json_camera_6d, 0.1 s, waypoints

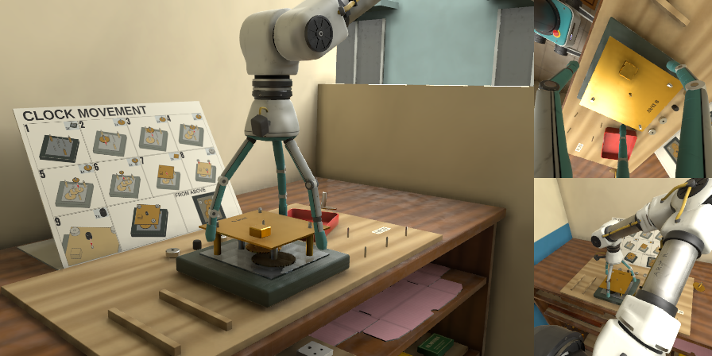R 7 81 794, 0 98 19, -74 -13 66, 175, tips 0 -96 199, 83 48 199, -84 48 200. Base. Camera 320, 0 -98 -20
{"arm": {"position": [0.007, 0.081, 0.794], "rotation": [-0.675, 0.141, -0.725, -0.738, -0.134, 0.661], "gripper": 0.175, "thumb": [0.000, -0.096, 0.199], "index": [0.083, 0.048, 0.199], "middle": [-0.084, 0.048, 0.200]}, "base": [0.000, 0.000, 0.000]}

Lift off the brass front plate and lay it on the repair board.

{"arm": {"position": [0.007, 0.081, 0.794], "rotation": [-0.673, 0.140, -0.726, -0.739, -0.134, 0.660], "gripper": 0.175, "thumb": [0.000, -0.094, 0.200], "index": [0.081, 0.046, 0.199], "middle": [-0.082, 0.047, 0.200]}, "base": [0.000, 0.001, 0.000]}
